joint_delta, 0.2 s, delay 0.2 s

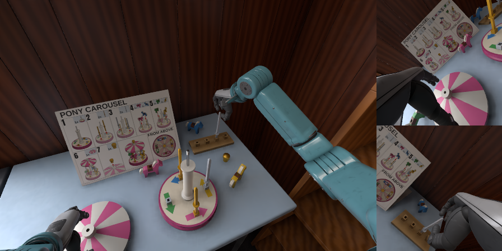R joints 43 39 -18 98 35 -81 21, 581 -342 229, 6 0 -100, 100 -4 6, 14, tips 18 26 106, 17 68 107, 6 43 74. L joints -1 9 -19 136 -7 -92 19, 374 168 122, 0 0 -100, -100 0 0, 96, tips 15 12 123, 21 -106 124, 4 -106 125. Torso joints 334. Base. Head -22 41. Camera 137 -31 638, 70 -28 -66, -37 -93 0

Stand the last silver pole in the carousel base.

R587464481286507597393499t500500500i499500500m500500500 B500500500
